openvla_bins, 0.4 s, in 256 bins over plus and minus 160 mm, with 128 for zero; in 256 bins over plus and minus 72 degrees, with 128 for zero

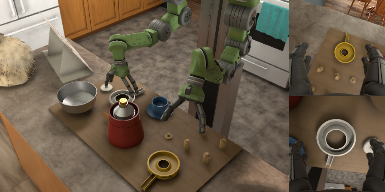R -116 -39 1582, 1 78 63, -82 -35 45, 126, tips 19 -83 142, 18 82 142, -18 83 141, -18 -83 142. L 143 104 1164, -28 96 4, -89 -27 36, 126, tips 18 74 147, 18 -75 146, -18 -75 146, -18 74 146. Base. Camera 1057, -1 -78 -63

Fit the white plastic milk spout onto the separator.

128 132 132 128 127 127 255 128 128 128 128 128 128 128 128 128 128 128 128 128 128 128 128 128 128 255 128 128 128 128 128 128 128 128 128 128 128 128 128 128 128
